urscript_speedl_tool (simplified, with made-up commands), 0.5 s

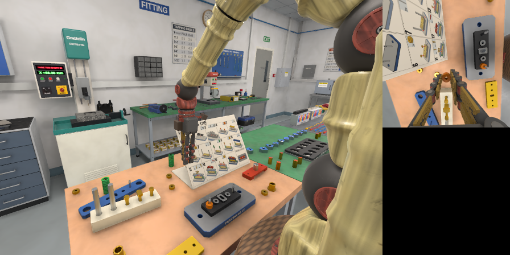R -18 328 642, -1 100 1, 54 1 -84, 23. Base. Camera 496, 0 29 96, 100 -1 0

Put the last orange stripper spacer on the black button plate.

speedl(in_tool([0.142, 0.177, 0.015, 0.00, 0.01, -0.49]), a=5)
rq_move(254)
set_base([0.000, 0.000, 0.000])
